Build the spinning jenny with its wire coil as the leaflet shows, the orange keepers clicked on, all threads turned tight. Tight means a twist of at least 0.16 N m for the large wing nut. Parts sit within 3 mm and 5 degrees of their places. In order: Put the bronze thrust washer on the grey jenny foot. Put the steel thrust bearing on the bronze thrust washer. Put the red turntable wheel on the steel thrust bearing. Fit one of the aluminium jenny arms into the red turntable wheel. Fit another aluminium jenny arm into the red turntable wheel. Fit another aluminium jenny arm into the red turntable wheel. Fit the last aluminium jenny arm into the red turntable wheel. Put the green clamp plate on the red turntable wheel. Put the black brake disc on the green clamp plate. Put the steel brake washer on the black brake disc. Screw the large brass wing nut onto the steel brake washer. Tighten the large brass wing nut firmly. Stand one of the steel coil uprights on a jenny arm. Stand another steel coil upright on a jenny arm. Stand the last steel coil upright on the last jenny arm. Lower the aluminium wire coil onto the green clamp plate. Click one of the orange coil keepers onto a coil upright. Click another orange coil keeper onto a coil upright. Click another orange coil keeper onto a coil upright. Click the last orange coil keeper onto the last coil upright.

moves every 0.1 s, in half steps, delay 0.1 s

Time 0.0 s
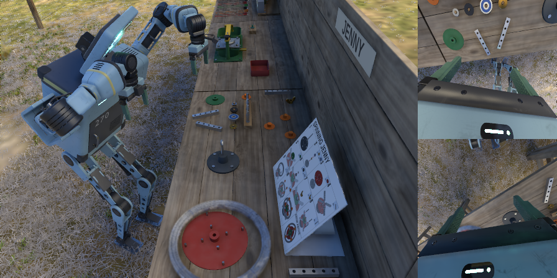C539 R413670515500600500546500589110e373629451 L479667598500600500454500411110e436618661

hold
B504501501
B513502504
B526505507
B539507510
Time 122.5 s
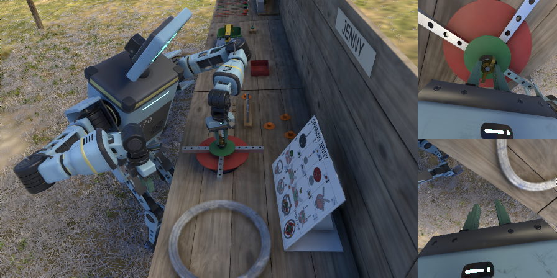C539 R431695431500600500564500423034e357655415 L497713507500600500403500478026e523641578

L500500503500528500500
L500500500500488500500
hold
L500500500500492500500
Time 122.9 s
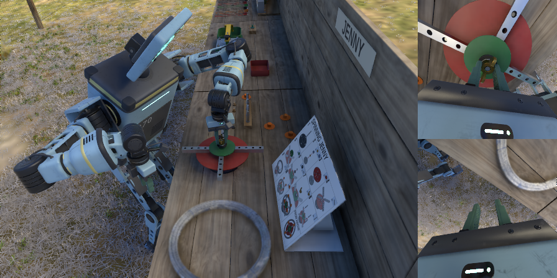C539 R431695431500600500564500423034e357655415 L497713507500600500402500483025e524642578

hold
hold
L500500500500512500500
L500500500500522500500
L500500500500518500500
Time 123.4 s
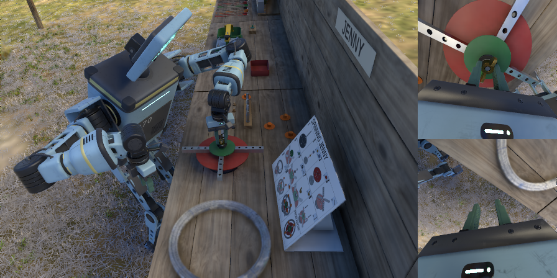C539 R431695431500600500564500423034e357655415 L497713507500600500401500487025e524642578

hold
hold
L500500500500504500515
hold
hold
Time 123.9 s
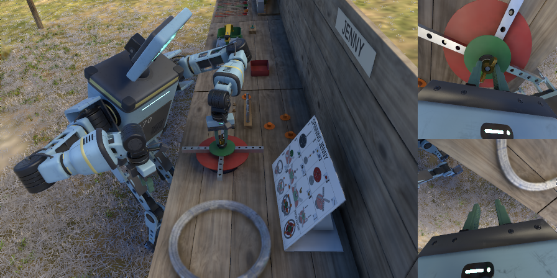C539 R431695431500600500564500423034e357655415 L497713507500600500400500492028e524642578

hold
L500496500500500500500
L500482500
L500464500e495480506
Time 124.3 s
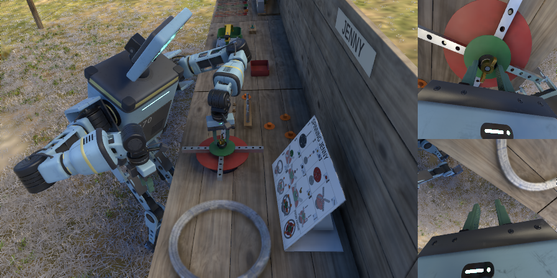C539 R431695431500600500564500423034e357655415 L497713507500600500400500493040e524642578

L501444501e492470512
L503434508500498500500e491464519
L520450540
L540476578500498500500
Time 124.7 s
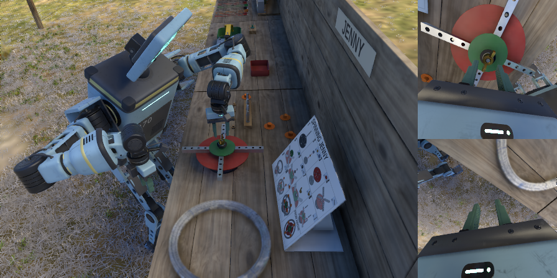C539 R431695431500600500564500423034e357654415 L498702508500600500400500492040e522636581

L551502598500496500500
L555516605e510522616
L555522605501498501500e502526616
L555522605500496500500e493534616
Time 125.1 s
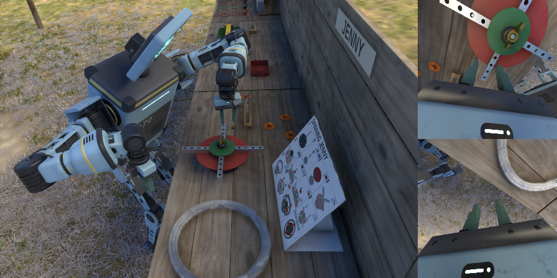C539 R431695431500600500564500423034e357654416 L508700527500600500401500490040e525639603

L554522607500496500500e485538614
L555524608e476542611
L555524605501496499500
L554524604
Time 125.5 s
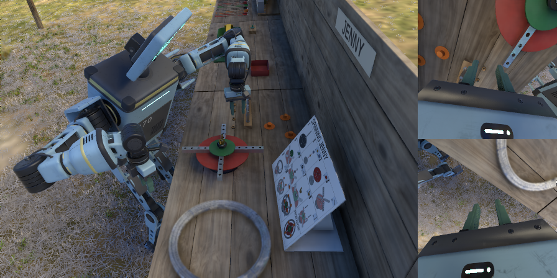C539 R431695431500600500564500423034e357654416 L520705551500600499401500488040e522647629

L552530600501496501500
L545538587
L529540554501498499500
L512536522
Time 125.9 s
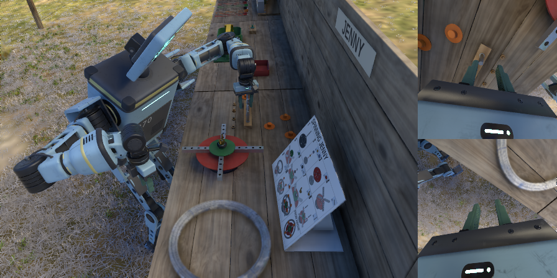C539 R431695431500600500564500423034e357654415 L531712572499600499401499485040e514658648

L502522504
L500508500
hold
hold
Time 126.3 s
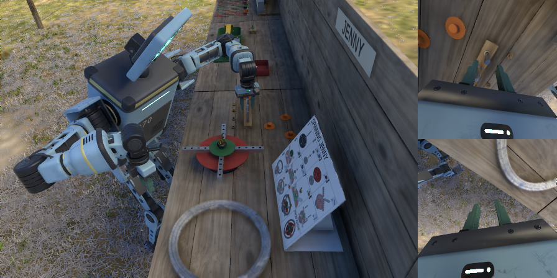C539 R431695431500600500564500423034e357654415 L533717575500600500401500485040e512661650

L503508497500500500490
L501520496
L501530496
L501534499
L500530500
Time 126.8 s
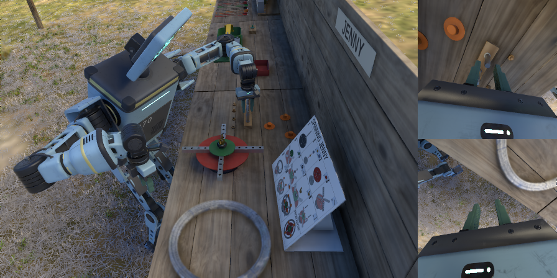C539 R431695431500600500564500423034e357654415 L533721575500600500401500485030e513661649

L499524501e503500500
L500514500e501496501
hold
hold
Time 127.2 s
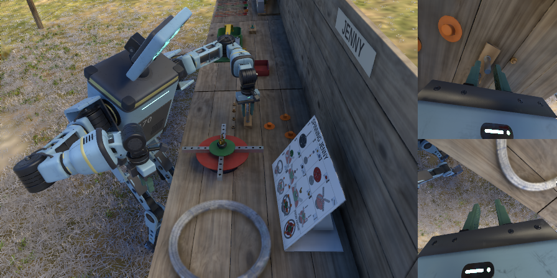C539 R431695431500600500564500423034e357654416 L533726575500600500401500485030e513662649

hold
L499498499500500500470
hold
L500500500
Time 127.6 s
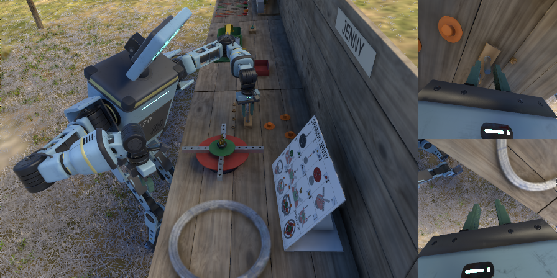C539 R431695431500600500564500423034e357654416 L533726575500600500401500485021e513662649

hold
L500498500
L500482500
L501462499
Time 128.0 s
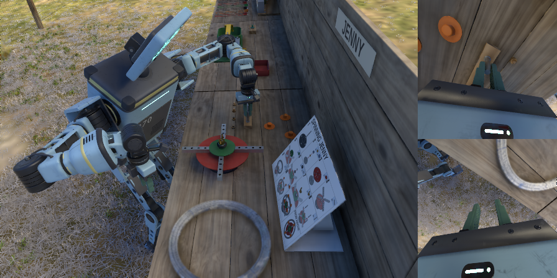C539 R431695431500600500564500423034e357654416 L533726575500600500401500485013e513662649

L501440484
L499426463
L497438427e536454435
L497458394e546444406
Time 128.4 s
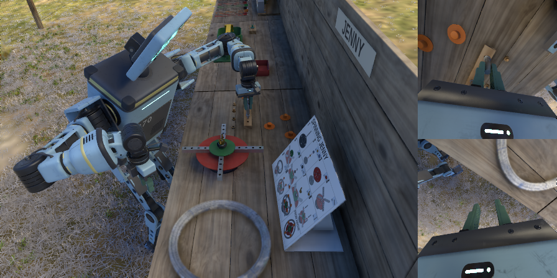C539 R431695431500600500564500423034e357654416 L533712569500600500401500485013e515658646

L497468380e545450389
L498470378e535456388
L497472380
L495470378
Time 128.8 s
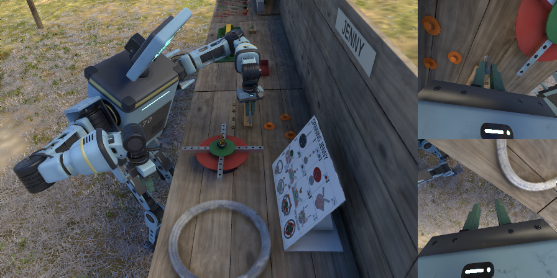C539 R431695431500600500563500423034e357654415 L532705543500600500401500485013e524647623

L495470378
L497472380e498476384
L498478384e490480387
L497486394
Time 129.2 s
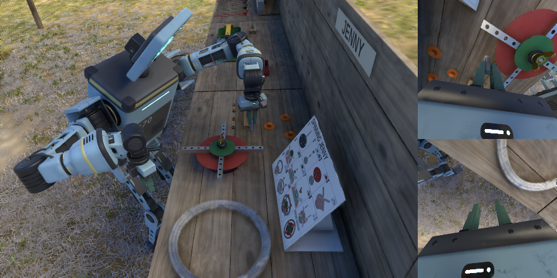C539 R431695431500600500564500423034e357654415 L531699516500600500401500485013e526641597

L499510431
L500530470
L503524494
hold
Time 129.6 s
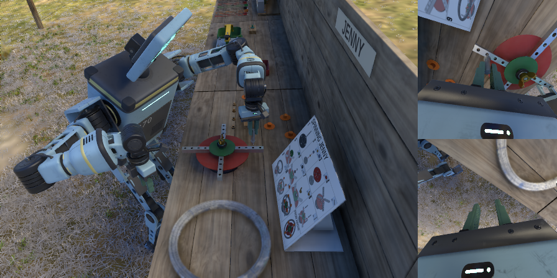C539 R431695431500600500564500423034e357655415 L531702503500600500401500485013e524642581

hold
hold
L500506500
L500514500
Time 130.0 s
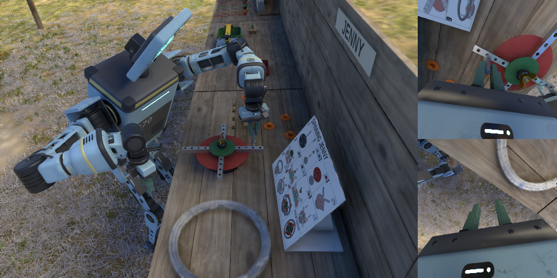C539 R431695431500600500564500423034e357655415 L531702503500600500401500485013e525643581

L500520500
L500522500
L500522500
L500520500
